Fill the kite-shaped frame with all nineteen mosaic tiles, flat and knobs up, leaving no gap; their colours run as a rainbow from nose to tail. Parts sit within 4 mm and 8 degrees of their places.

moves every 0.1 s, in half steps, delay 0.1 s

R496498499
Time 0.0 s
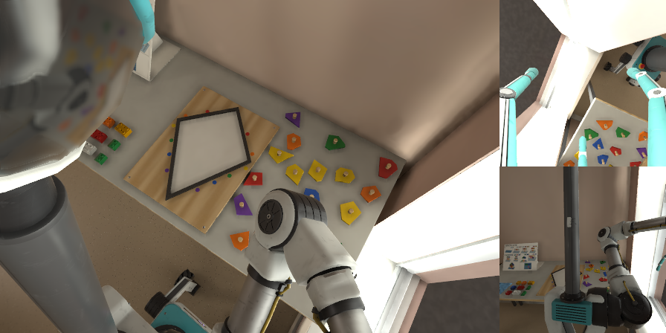C567 R555676204500600500421500561175t500404700i583548700m417548700e512632280

B501503500
B504510500
R495496503 B508520500
B512531500
B515541500
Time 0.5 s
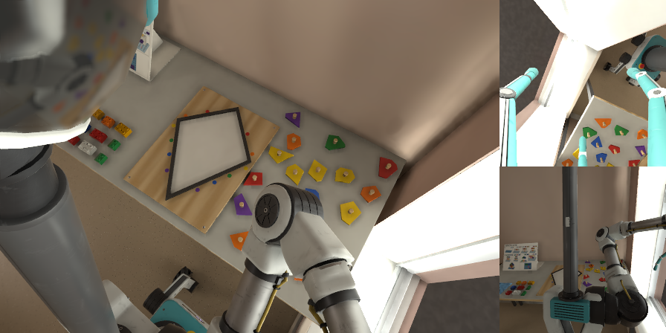C567 R551677211499600500421499561175t500404700i583548700m417548700e507632288

B519548500
B521554500
B523558499
B524561499
B525562500
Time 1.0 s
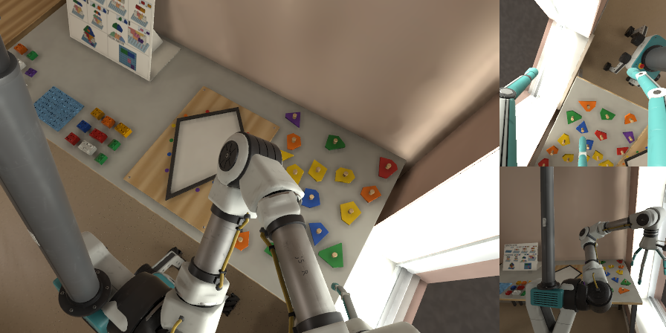C567 R534676238500600500421500561175t500404700i583548700m417548700e490632315

B524562500
B523560500
B522556500
B520550500
B517542500
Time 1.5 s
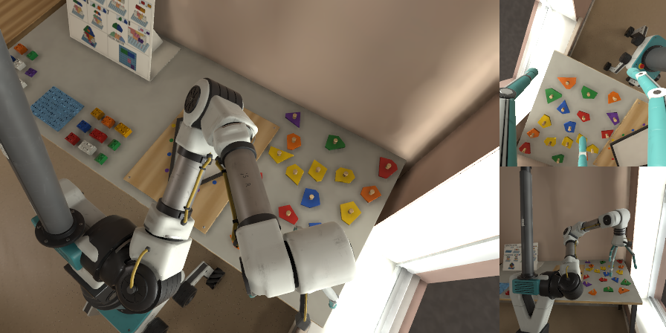C567 R516676267500600500421500561175t500404700i583548700m417548700e474632343

B513534500
B509525500
B506515500
hold
hold
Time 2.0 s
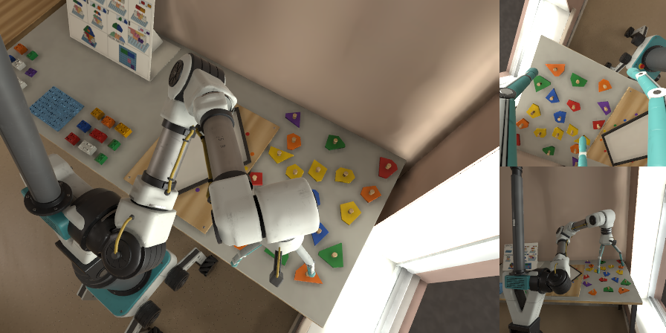C567 R509676278500600500421500561175t500404700i583548700m417548700e468631354

hold
hold
hold
hold
hold
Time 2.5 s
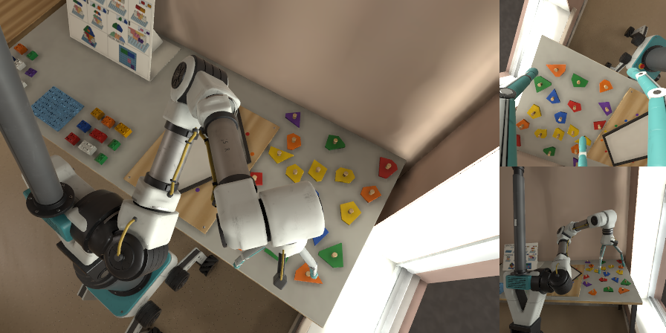C567 R510677277500600500421500561175t500404700i583548700m417548700e468632354

hold
hold
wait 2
R497500501e501506503
Re497502501
Re491496501
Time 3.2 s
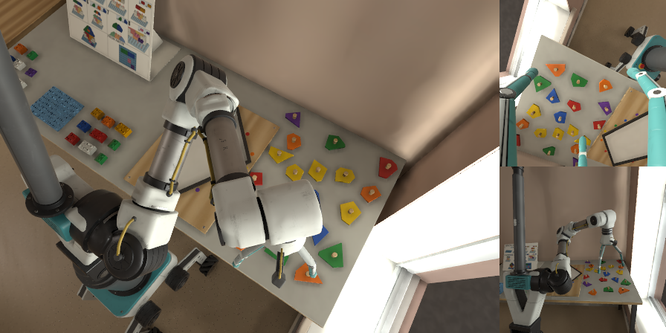C567 R510677278500600500421500561175t500404700i583548700m417548700e467631354

Re489494501
Re488492498
Re486490497
Re482486496
Re482486496
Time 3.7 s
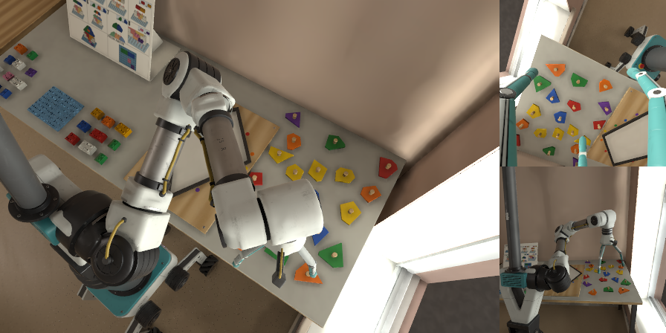C567 R510677277500600500421500561175t500404700i583548700m417548700e464628353

Re483484494
Re483484494
Re483484494
R496496499e485484493
Re489488494
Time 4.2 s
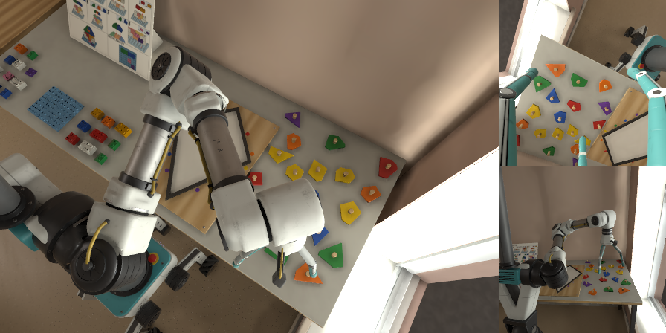C567 R510677277499600500421500561175t500404700i583548700m417548700e460624352

Re491490495
R498496499
hold
hold
hold
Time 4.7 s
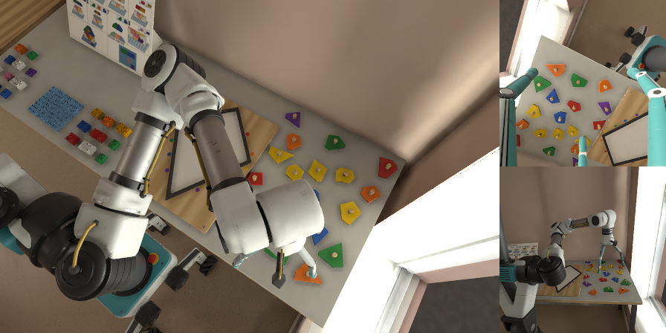C567 R510677277499600500421500561175t500404700i583548700m417548700e458622351

R496494499
R492490493499504502500
R489480484496512505500
R481466468492522510500e522486486
R472448453488532517500e530476480
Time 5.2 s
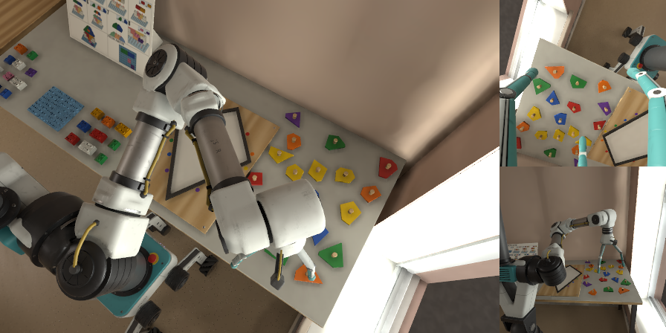C567 R509674275497600498424499566175t500404700i583548700m417548700e459621350

R460430436484542524500e542466470
R446414423478554528500e548462463
R431396411471566530500e553458456
R412378405465576535500e557454449
R393362403460584537500e562454441
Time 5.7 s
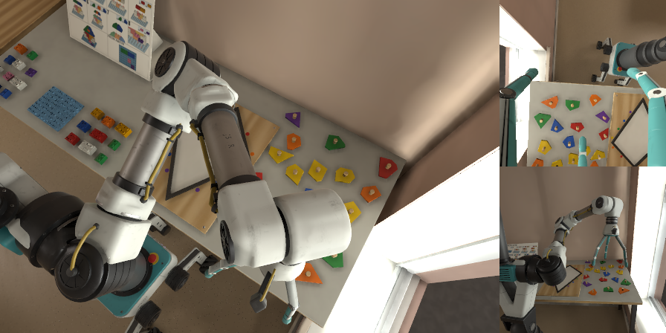C567 R496656258474596488457500591175t500404700i583548700m417548700e468612342

R379348407453590539500e562452434
R368338416449596540500e559454431
R365334432446598541500e558458429
R367332451444596542500e553462429
R373338470444592540500e548468434
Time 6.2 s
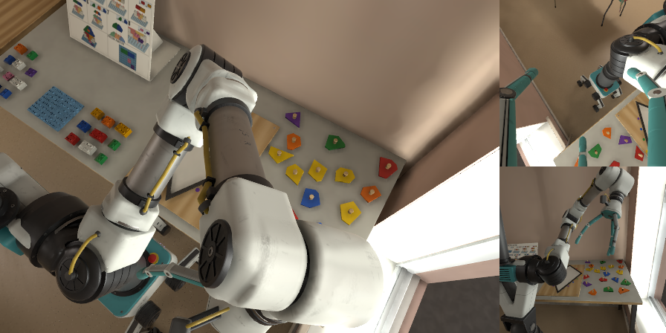C567 R467621241439578486521532592175t500404700i583548700m417548700e479600328

R384350487447584539500e545474435
R400366502454574537500e538480443
R421388509459562533500e534486450
R439412511468550527500e526490460
R458438511478534520500e522498472
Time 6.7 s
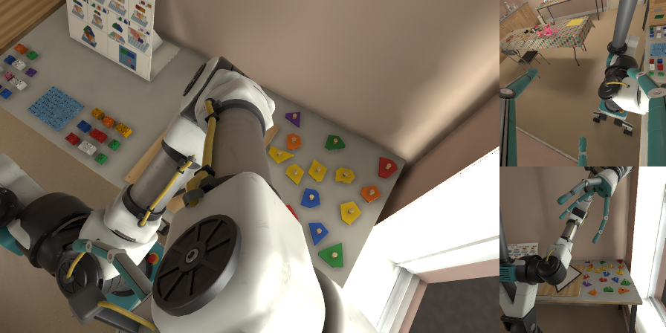C567 R446593241419559501549567556175t500404700i583548700m417548700e486595317

R477464507487520513500e515500482
hold
hold
R496496501
hold
hold
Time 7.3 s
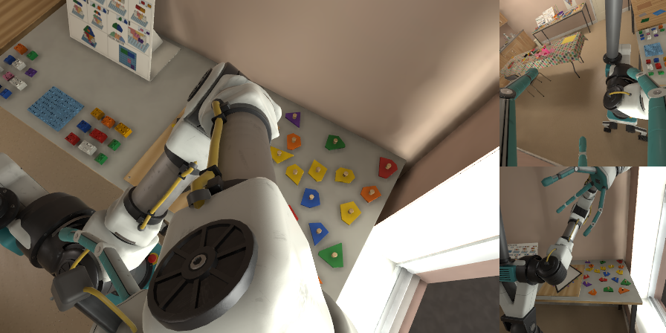C567 R443588243416554506550572547175t500404700i583548700m417548700e487594315

hold
hold
R494498498
R492498499
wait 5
R494496500500502500500
R485494501503504499500
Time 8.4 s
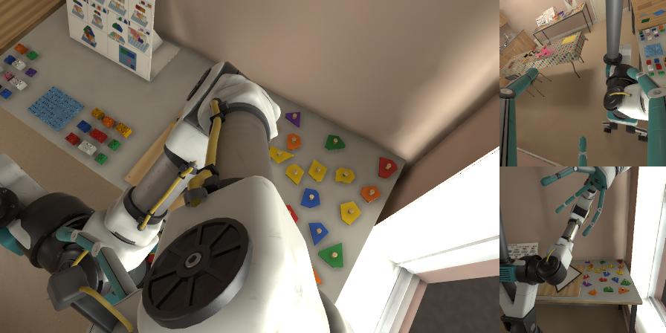C567 R442588243416554506550572548175t500404700i583548700m417548700e487594315

R475492504503508499500e516504484
R463488509503512497500e522506478
R455486514505516497500e531510470
R449484521506520496500e533510465
R442484529506524496500e537512460
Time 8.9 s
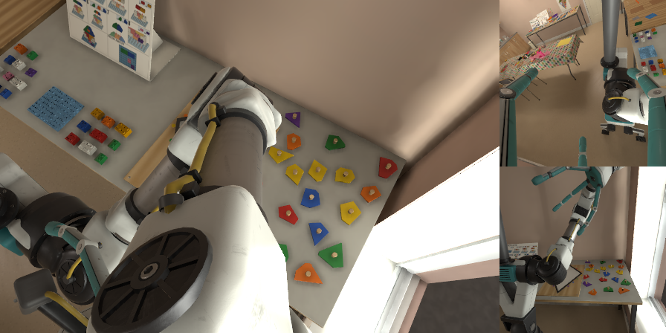C567 R437586245418555513555570545175t500404700i583548700m417548700e490594310

R438484540506528494500e539512452
R436484552509532492500e543516447
R436486565508534490500e546518439
R440488579508536488500e548522434
R450494593506538487500e547524429
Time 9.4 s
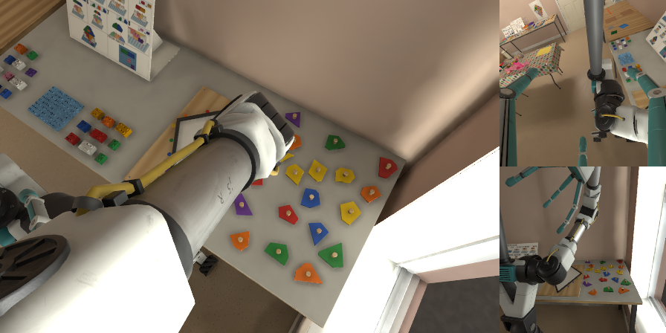C567 R425584257427559533568564535175t500404700i583548700m417548700e498596299

R462498607505540485500e547526423
R477506619504540482500e547530417
R495516629501540479500e548538413
R516528634499540478500e546544406
R538540637494540479500e543548405
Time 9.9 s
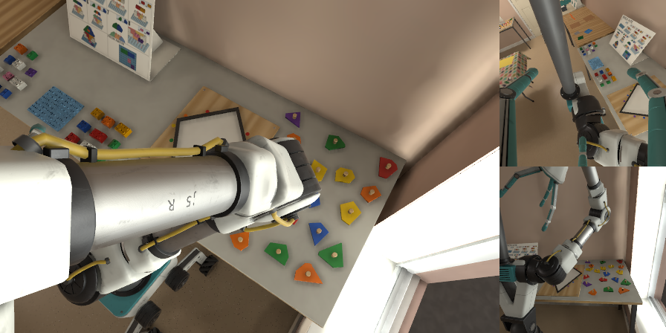C567 R421585283448567553584553514175t500404700i583548700m417548700e507601282

R561550634491538478500e539550403
R576562631486536478500e534552404
R588572629481534481500e527550412
R592580628477532488500e522548427
R592586630473530493500e518542447
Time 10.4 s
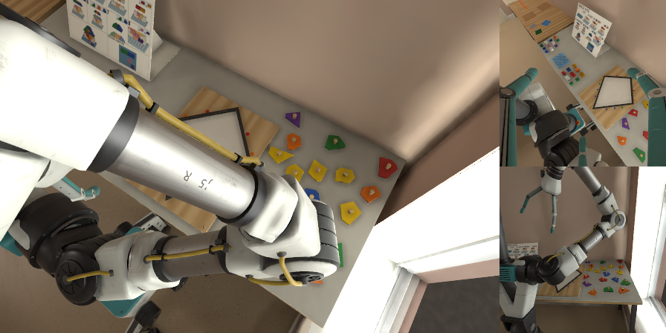C567 R437599312475579556591539486175t500404700i583548700m417548700e513609265

R590594627472528495500e515536463
R593604620472526497500e513534468
R595616608472524497500e511532474
R600626592472524495500e511532474
R599634575472522495500e510532478
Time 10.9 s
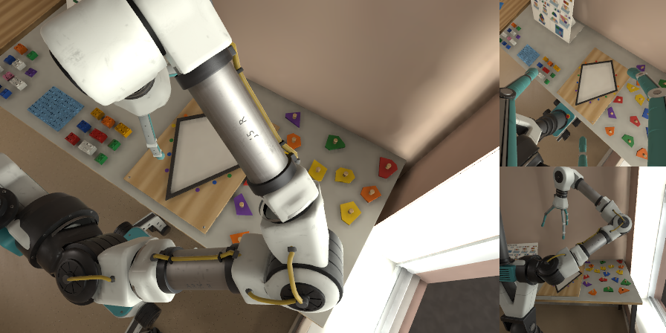C567 R459622336486590541587531461175t500404700i583548700m417548700e515615260

R597638558475520494500e509532473
R594640540475518494500e508532475
R589638525475516494500e508530475
R581634510475514494500e507528479
R574628499475512494500e505522479
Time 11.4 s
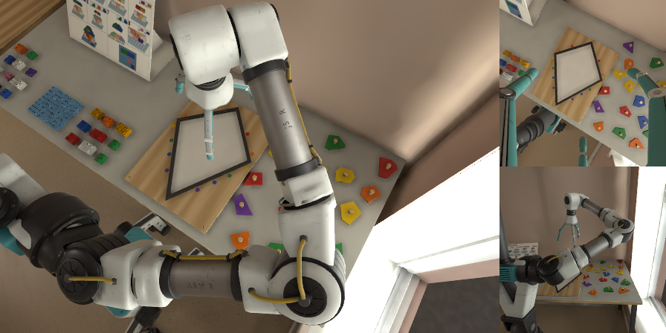C567 R481652346494597522581518444175t500404700i583548700m417548700e516621256

R566618491477510494500e504520482
R558606484479508493500e504520480
R549594480483506494500e503520484
R541580478485504495500e503518486
R532564481488502498500e503516486
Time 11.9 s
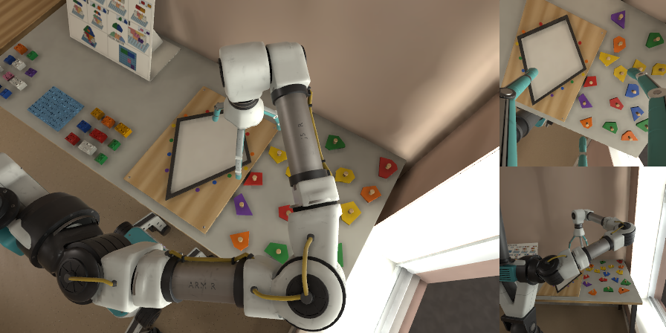C567 R495677342499600507578505437175t500404700i583548700m417548700e517624253

R522550484491502497500e501510492
R515534488492502497500e503510492
R507518492e499502496
Re501506496
hold
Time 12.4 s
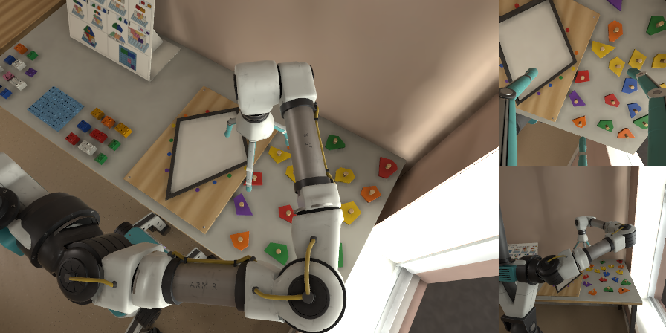C567 R499686339500600500577500436175t500404700i583548700m417548700e517625252

hold
R498498499
hold
Rt500502500i499499500m501499500
Rt500507500i494497500m506497500
R496500501t500512500i490494500m510494500
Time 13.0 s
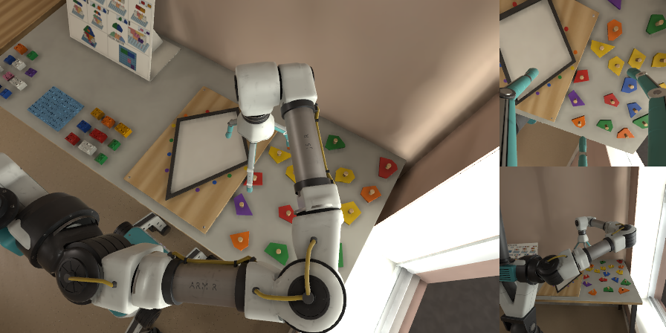C567 R500686339500600500577500436174t500407700i581547700m419547700e517625252

R496506501t500511500i490494500m510494500
R496512501t500511500i490495500m510495500
R497522501t500511500i490495500m510495500
R497530503t500511500i491495500m510495500
R495536503t500511500i491494500m509494500
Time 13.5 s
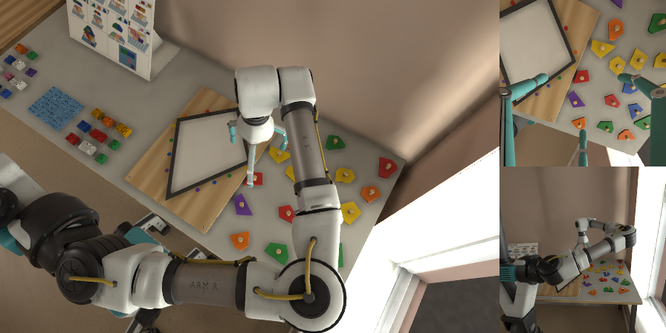C567 R499690339500600500577500436134t500427700i564537700m436537700e518627253

R495540503t500511500i491494500m509494500
R495544503t500511500i490494500m509494500
R495548503t500511500i490494500m510494500e503514499
R497550501t500511500i490494500m510494500
R497552501500500500500t500511500i490494500m510494500
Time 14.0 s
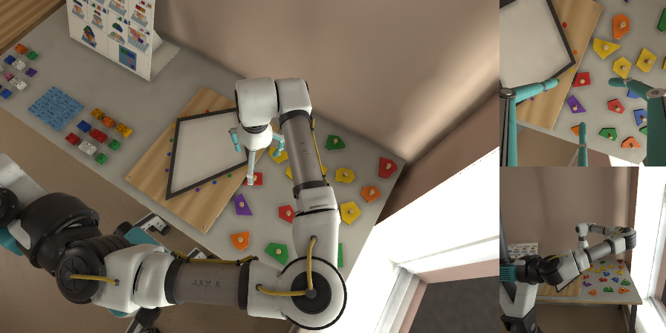C567 R499700340500600500577500436099t500445700i549528700m451528700e518630253

R497552501t500512500i490494500m510494500
R495554503t500512500i490494500m510494500
R495556503t500512500i490494500m510494500
R496558501t500512500i489494500m511494500
R497554501t500512500i489494500m511494500
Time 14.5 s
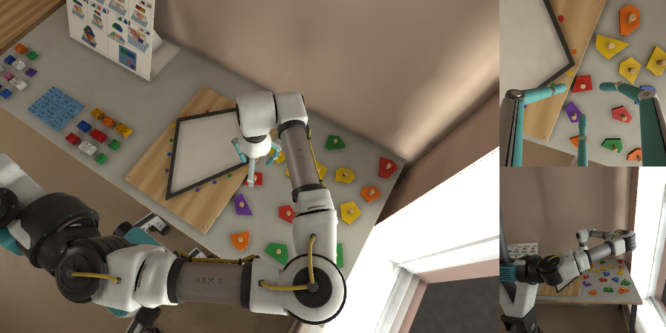C567 R499713340500600500577500436061t500464700i533519700m467519700e519634254

R497548501t500513500i489494500m511494500
R496536501t500512500i489494500m511494500e501510503
R496526499t500506500i495497500m505497500
R496514499t500503500i495497500m505497500
Rt500505499i495497499m505497499
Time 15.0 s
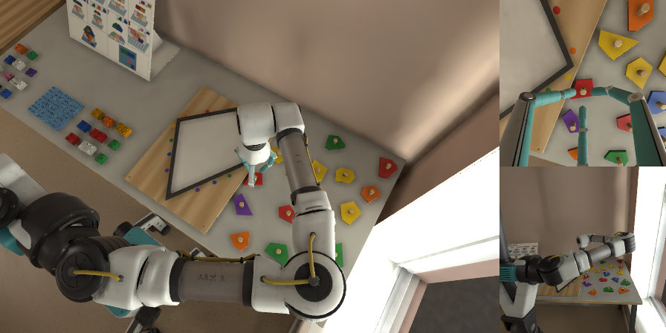C567 R499721340500600500577500436032t500479700i520511700m480511700e520636255

Rt500501500i498499500m502499500
Ri499500500m501500500
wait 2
R498510499
R498524499
R499530497
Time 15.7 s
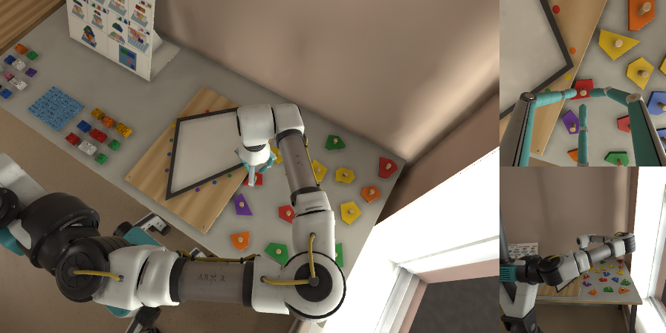C567 R499722340500600500577500436027t500480700i517510700m483510700e520637255

R498528499
R498526499
R496528499t500504500i498498500m502498500
R498522499t500506500i496497500m504497500
Rt500506500i496497500m504497500
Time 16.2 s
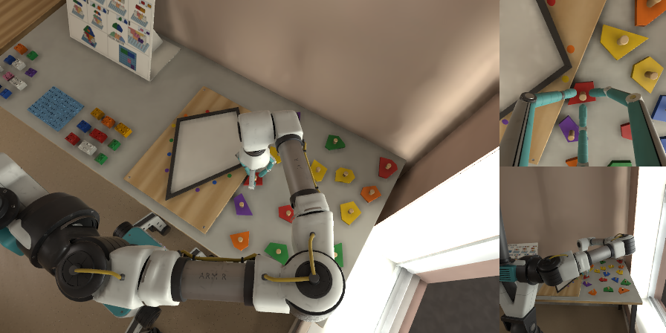C567 R499729340500600500577500436023t500482700i516509700m484509700e520639255

Rt500506500i495498500m505498500
Rt500506500i495498500m505498500
Rt500506500i495498500m505498500
Rt500501500i499499500m501499500
Rt500505498i494496497m506496497
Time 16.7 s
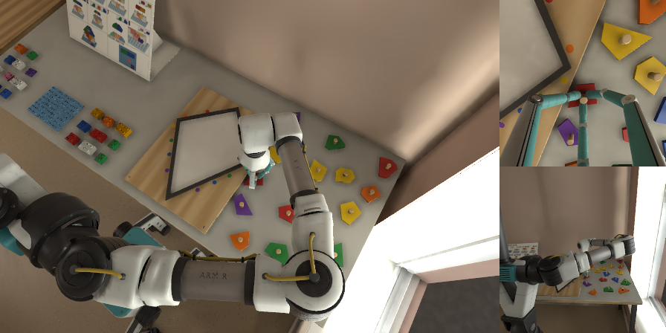C567 R499730340500600500577500436011t500490700i511507700m489507700e520639255

R496496499t500507497i490494496m509494496
R496482501i491494496
R496466501t500507497
R496448507500494500500
R493440515500488500500e498478512
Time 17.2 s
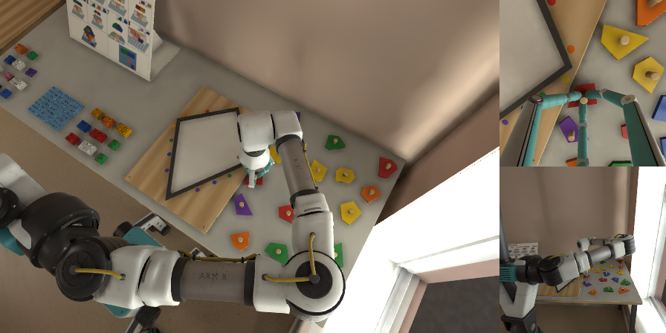C567 R499725340500600500577500437009t500491699i510506699m490506699e520638255

R487442532498472499500t500506498e499474534
R480450552500456500500e499474552
R471462573500436500500
R466474588500422500500
R464486595500414500500
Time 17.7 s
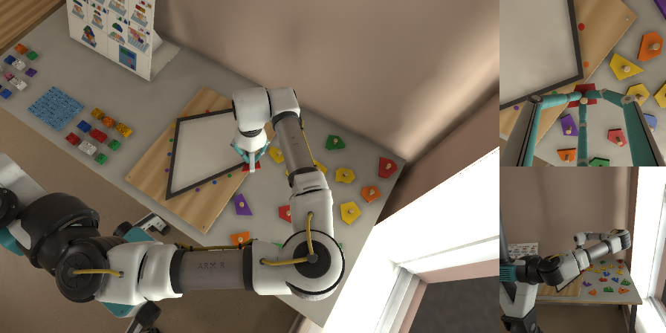C567 R495716352500600500594500467009t500491699i510506699m490506699e520633267

R463492599500412500500
R463496599502410501500e485500601
R463496599502410501500e482502599
R463498599502410501500e476500597
R463498599502410501500e472506596
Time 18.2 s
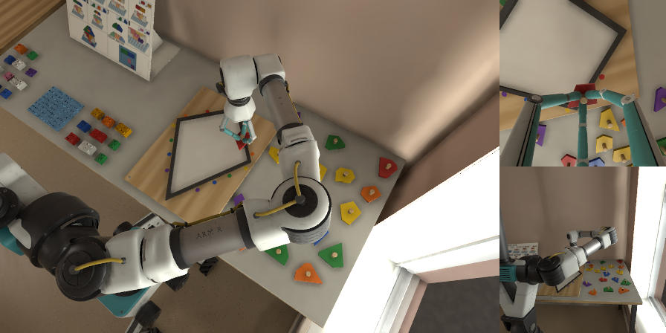C567 R487715373499600499595501532009t500491699i510506699m490506699e516632290

R463498599503410499500i491495496m509496496
R464502595503412499500
R467510586503422499500
R471516575502434501500
R478524552502452501500
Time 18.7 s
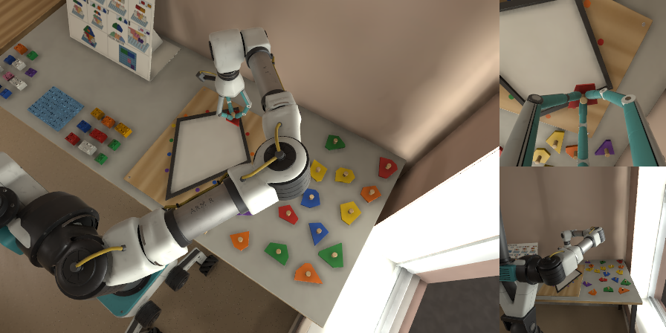C567 R481717393500600499559501581009t500491699i510506699m490506699e509635309

R487530534502468501500
R492532516
R494530504
R496520501501498498500
hold
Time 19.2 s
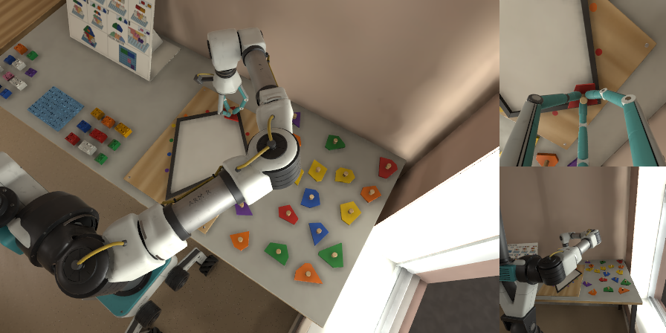C567 R479723397499600500547501588009t500491699i510506699m490506699e507639313

hold
R498498499
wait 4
R498496499
hold
hold
R501498496502500501500
R502502494i491496497m509495497
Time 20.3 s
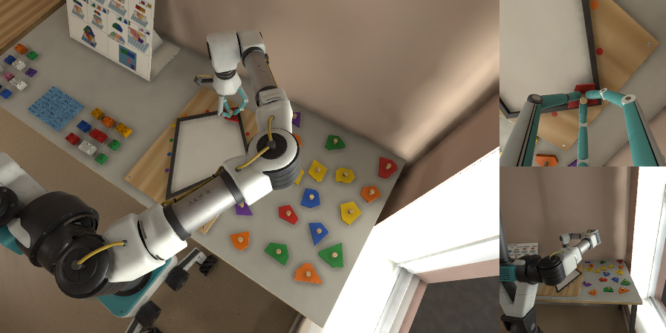C567 R479724397500600500547500588009t500491699i510506699m490506699e507639313

R502510494
R499516497
R498520499
R498518499
R498514499
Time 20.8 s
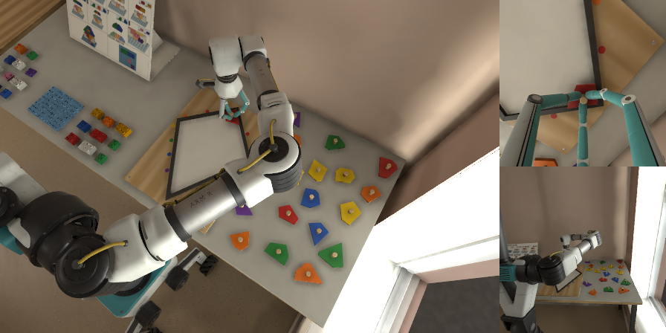C567 R480727397499600501547500588009t500491699i510506699m491506698e508641312

R499514502m508497498
R501512503
hold
Rm506498499
hold
